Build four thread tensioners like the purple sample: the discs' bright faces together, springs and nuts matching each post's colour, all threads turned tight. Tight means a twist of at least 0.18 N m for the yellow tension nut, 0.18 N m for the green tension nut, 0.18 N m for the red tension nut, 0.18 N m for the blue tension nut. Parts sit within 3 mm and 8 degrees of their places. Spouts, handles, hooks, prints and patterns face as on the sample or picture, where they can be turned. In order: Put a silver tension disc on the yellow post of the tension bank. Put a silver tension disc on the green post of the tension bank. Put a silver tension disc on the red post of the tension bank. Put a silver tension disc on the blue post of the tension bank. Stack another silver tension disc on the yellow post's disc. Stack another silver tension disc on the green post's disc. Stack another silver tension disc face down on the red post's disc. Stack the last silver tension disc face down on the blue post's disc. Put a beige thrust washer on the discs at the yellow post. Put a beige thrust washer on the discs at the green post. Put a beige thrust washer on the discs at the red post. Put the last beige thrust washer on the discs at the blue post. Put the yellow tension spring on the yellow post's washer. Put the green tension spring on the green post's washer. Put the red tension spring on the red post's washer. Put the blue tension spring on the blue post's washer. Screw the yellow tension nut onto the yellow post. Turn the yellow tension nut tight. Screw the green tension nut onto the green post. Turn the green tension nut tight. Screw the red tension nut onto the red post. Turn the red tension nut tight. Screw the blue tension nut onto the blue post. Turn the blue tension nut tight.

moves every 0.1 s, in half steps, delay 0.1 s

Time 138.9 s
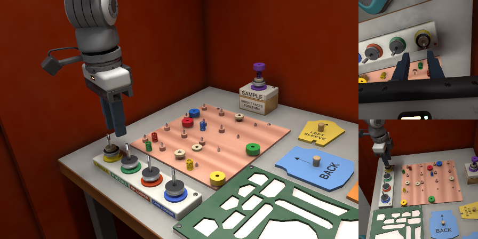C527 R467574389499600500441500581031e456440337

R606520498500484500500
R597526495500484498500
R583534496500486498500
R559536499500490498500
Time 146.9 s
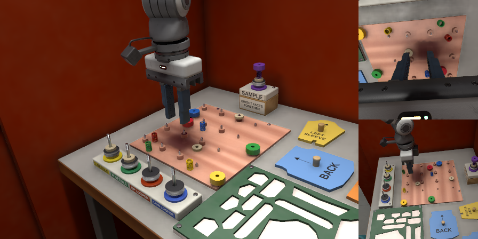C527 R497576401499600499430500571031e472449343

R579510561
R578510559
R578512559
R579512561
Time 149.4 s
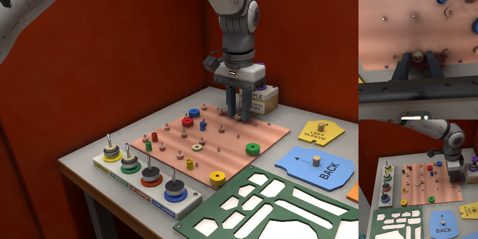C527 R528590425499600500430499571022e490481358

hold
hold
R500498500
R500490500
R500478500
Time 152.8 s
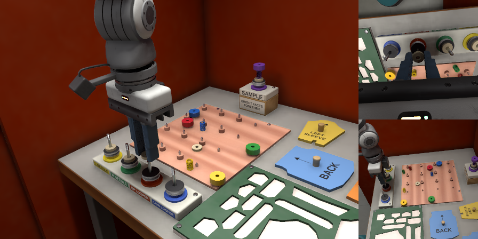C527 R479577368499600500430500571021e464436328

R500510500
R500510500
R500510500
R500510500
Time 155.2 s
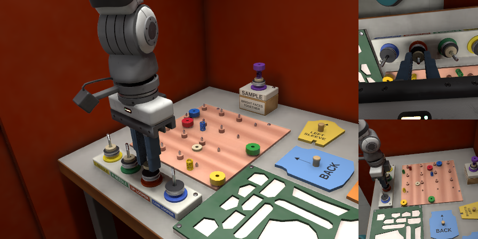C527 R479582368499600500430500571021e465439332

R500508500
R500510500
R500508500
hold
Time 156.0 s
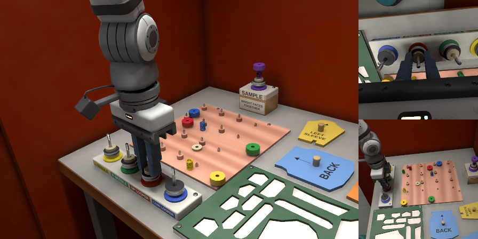C527 R479584368500600500429500571026e466440334

hold
R500496500
R500484500
R503468503
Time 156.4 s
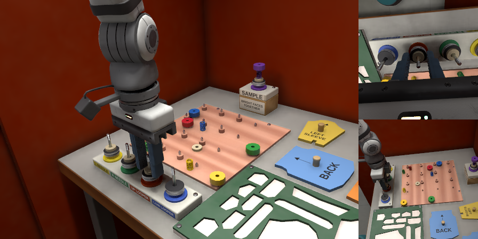C527 R479584368500600500429500571031e465439333

R511448512
R525448531
R545474558
R560504579
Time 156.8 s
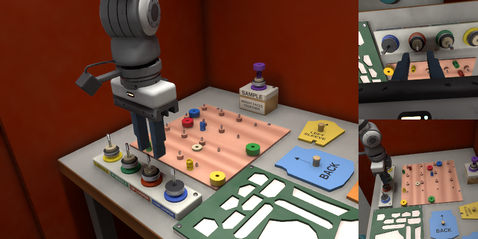C527 R483574373500600500429500571031e465437329

R564520586500502502500
R560526579
R554532568
R542536554
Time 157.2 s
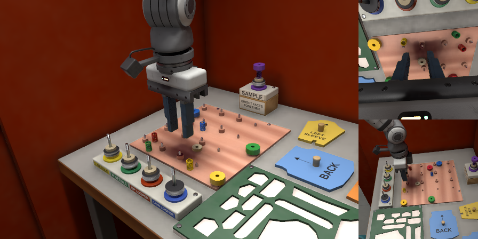C527 R497579391499600500430499571031e474448340

R523532530
R508524509
R500510502
hold
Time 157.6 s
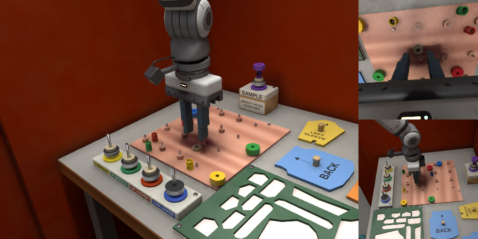C527 R501585396499600500430499572031e476453345

hold
R500500498
R500502498
R500508498
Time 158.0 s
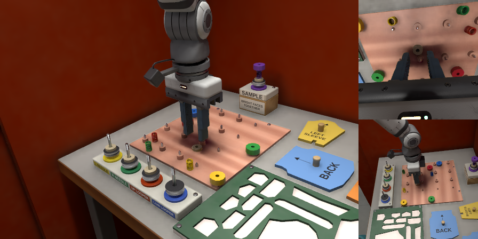C527 R501585397499600500430499571031e476453345

R500518500
R500528500
R500530500498500498500
R500524500
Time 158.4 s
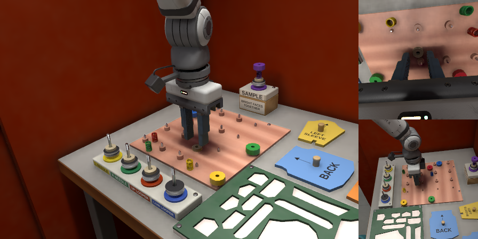C527 R501590396499600500430499571031e477456347

R500514500
hold
hold
R500500500502500500482
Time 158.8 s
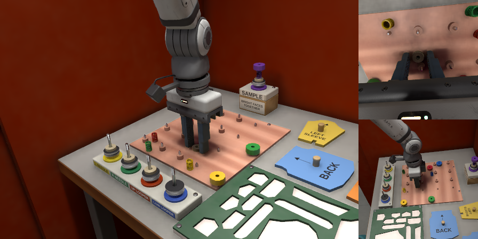C527 R501592396500600499430500571031e478458348

hold
hold
hold
hold
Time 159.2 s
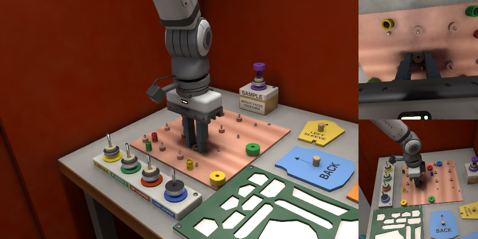C527 R501593396500600500430500571021e478458348

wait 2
R500492500500500500490
R500480500
R499462496
R496444491
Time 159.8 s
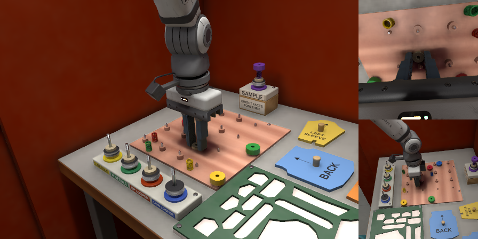C527 R501590396500600500430500571021e477455346

R491436469
R486436444
R479450421
R474468409
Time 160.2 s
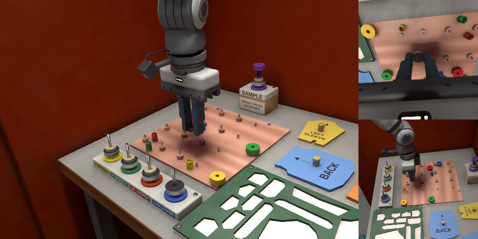C527 R499576388500600500430500571021e472443334

R473480405
R475486403
R477492411
R479498423498498500500
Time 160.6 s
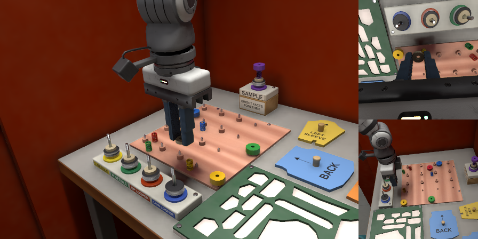C527 R493572367500600500430500571021e469434322

R485506448
R492512473
R498510490
hold
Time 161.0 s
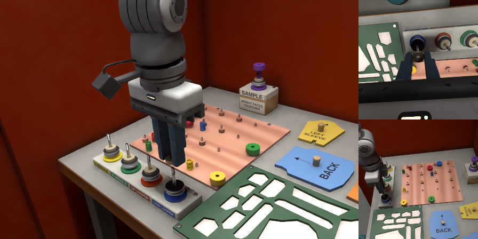C527 R490574357500600500429500571021e468433320

hold
R500500500
R500504500
R498506500
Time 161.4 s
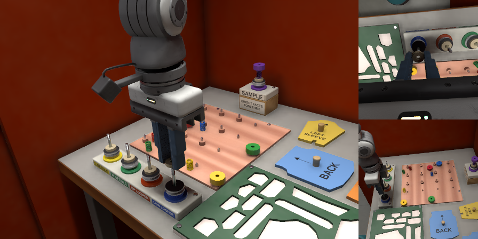C527 R490574357500600500429500571021e469433320

R498508500
R498510500
R500512500
R500512500
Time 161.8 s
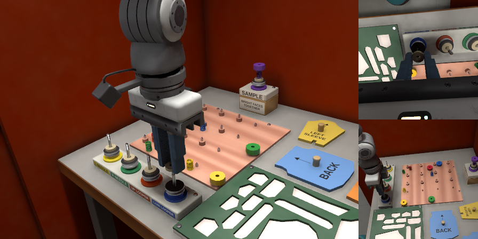C527 R490576357500600499429500571021e469434322

R500510500
R500510500
R500510500
R500510500
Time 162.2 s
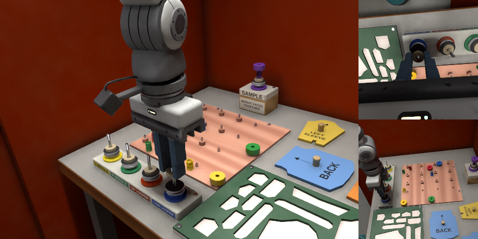C527 R490579357500600499429500571021e471435324

R500510500
R500500500
hold
hold
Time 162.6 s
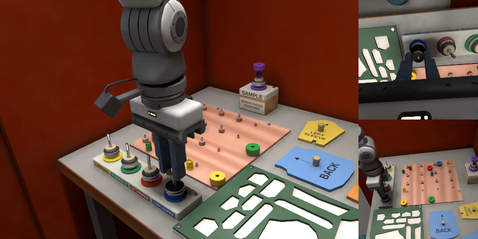C527 R490579357500600499429500571021e471435324

hold
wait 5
R502500500
R502502502
hold
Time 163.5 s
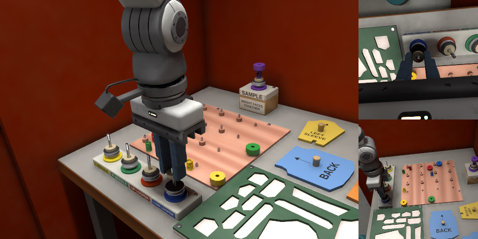C527 R490579357500600500429500571021e471436324

R500502500
R500506500
R500508498
R500508498
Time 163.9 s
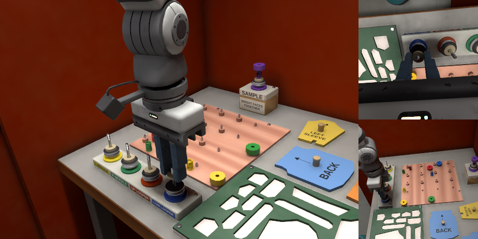C527 R490580357500600500429500571021e471436325

R500508500
R500510500
R500510500
R500508500
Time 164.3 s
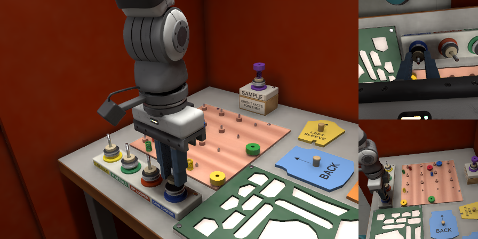C527 R490582357500600499429500571021e472438327

R500508500
R500508500
R500508500
hold
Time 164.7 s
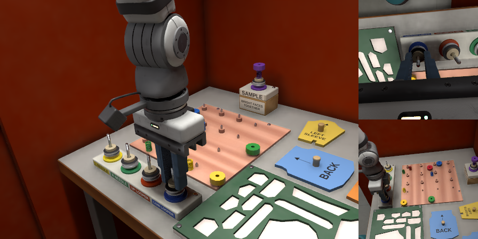C527 R490584357500600499429500571021e473439328

hold
R500500500500500500510
hold
hold
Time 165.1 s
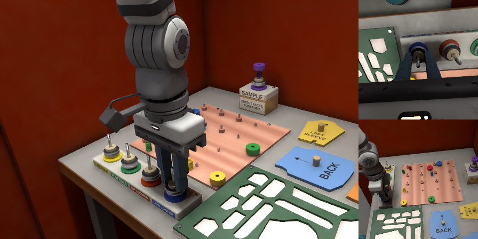C527 R490584357500600499429500571031e473439328

hold
hold
R500490498
R500478500500500500491
R502460508500504500500
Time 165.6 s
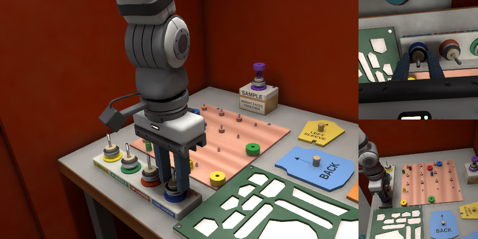C527 R490583357500600499429500571031e472437327

R507446523500508500500
R515464550500512500500
R523500579500518500500
R525530587500522500500
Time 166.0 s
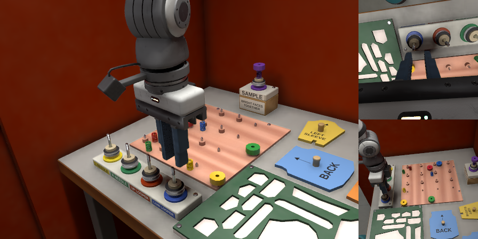C527 R493575365500600500435500576022e471437327

R522542575500520500500
R514540548500514500500
R507532521502508500500
R503520505502504500500
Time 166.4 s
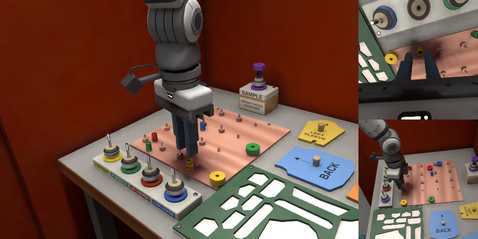C527 R497584379499600499445501584022e475445337

hold
hold
R498504500
R498508500
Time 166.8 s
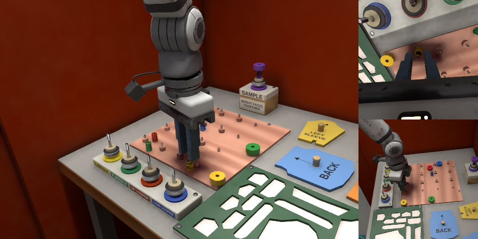C527 R497585379500600500446500584022e475446338

R500516500
R500520500
R500518500
R500512498500502500500
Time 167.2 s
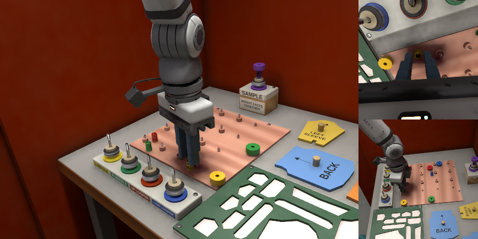C527 R497589379500600500446500584022e476449340

R500506498
hold
hold
R500498500500500500487
hold
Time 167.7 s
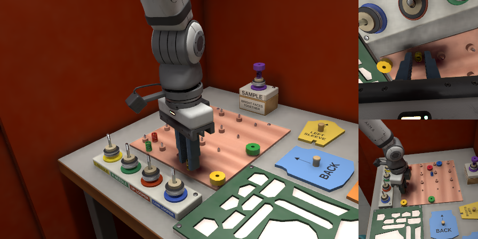C527 R497590379500600500447500585022e476449340

hold
hold
hold
R500490500
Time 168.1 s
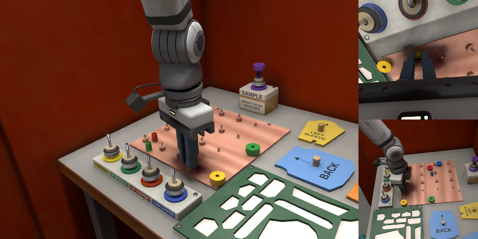C527 R497590379500600500447500585012e476449340

R500478500
R496458501500498500500
R488442503500494500500
R465436510500492500500
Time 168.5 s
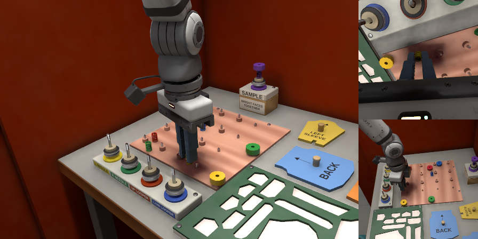C527 R496583379500600500446500584012e473444336

R438440517500488500500
R417454522500486500500
R407470524500486502500
R405480527500488502500
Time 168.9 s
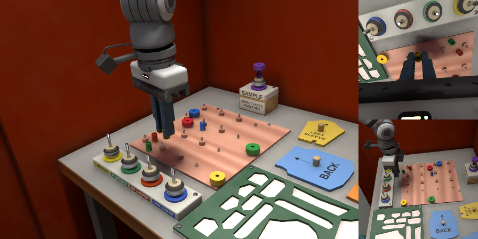C527 R482572383500600500438500579012e462437332

R406486529500488502500
R413492525500488502500
R427500520500490502500
R454508514500492500500
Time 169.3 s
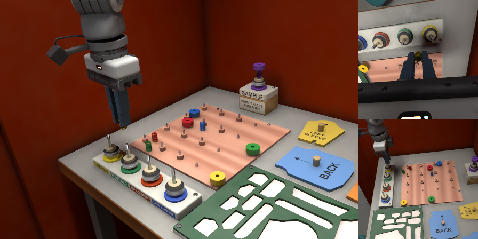C527 R462569389500600500432500573012e452437333

R477514507
R492510502
R498504500500500502500
hold
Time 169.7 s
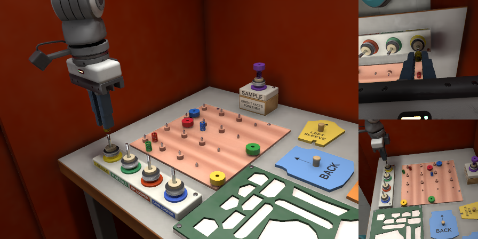C527 R457572390500600500430500571012e451438335

hold
hold
R502502498
R502506498
R502510498
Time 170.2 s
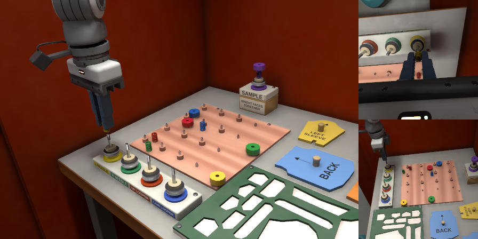C527 R458572390499600500430499571012e451438335

R500512500
R500510500
R500510500
R500510500
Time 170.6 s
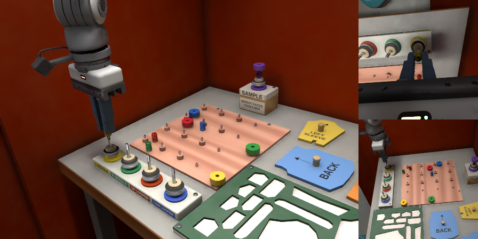C527 R458574390499600500430499571012e451440337

R500510500
R500510500
R500510500
R500510500
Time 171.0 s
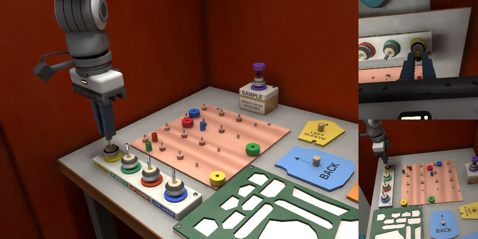C527 R458577390499600500430499571012e451441339

R500510500
R500510500
R500510500
R500510498
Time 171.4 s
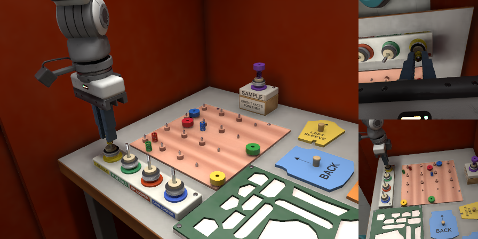C527 R458579390499600500430499571012e452442340

R500510498
R500506500
R500500500
hold
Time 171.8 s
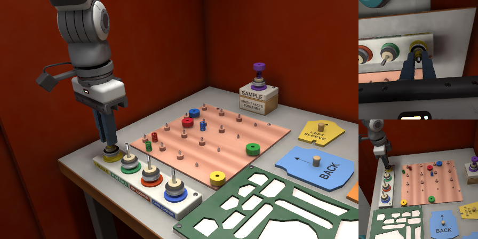C527 R458581390499600500430500571012e452443341

hold
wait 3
R500500500500500500510
hold
hold
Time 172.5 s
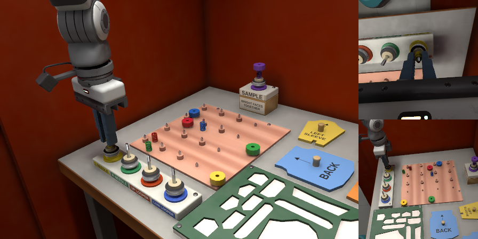C527 R458581390499600500430499571017e452443341

hold
hold
R500494500
R500484500
R511474506
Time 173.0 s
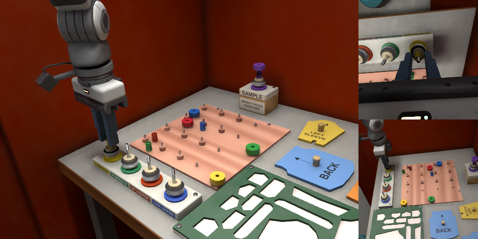C527 R458580390499600500430499571022e451442340

R527468513500502500500
R548484524500504500500
R565510535500506500500
R567532535500506498500
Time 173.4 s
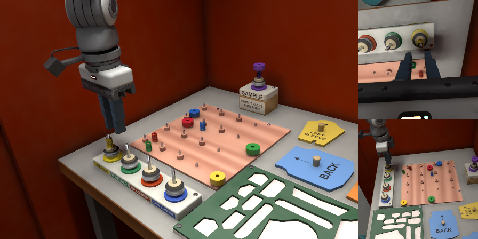C527 R465575394499600500431499573022e456443340

R555542527500506498500
R532538516
R514528507500502500500
R502516502
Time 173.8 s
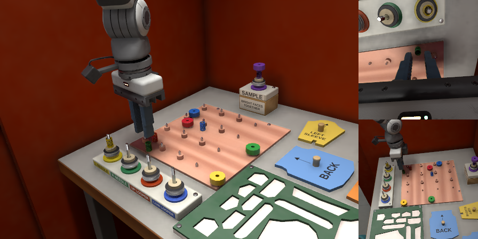C527 R475584399499600500434500575022e462450347

hold
hold
R500500500
hold
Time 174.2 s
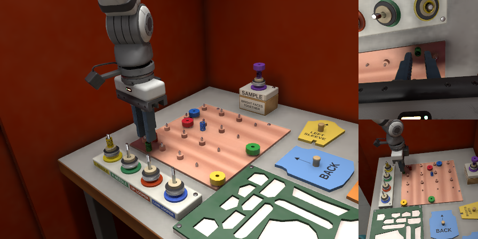C527 R475585399500600500434500575022e462450347

R500502500
R500506498
R500514498
R502520500
R502520500
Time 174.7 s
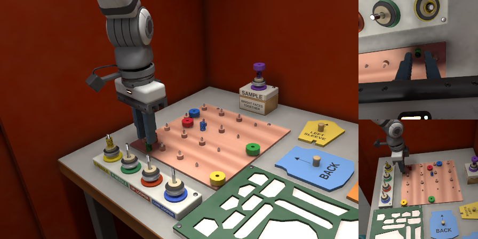C527 R475587399500600500434500575022e462452349

R500514500
R500508500
hold
R500500500
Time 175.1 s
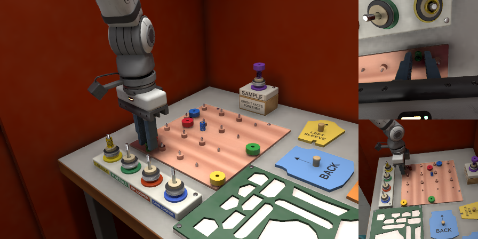C527 R475590399500600500434500575022e463453350

R500500500502500500487
hold
hold
R500498498
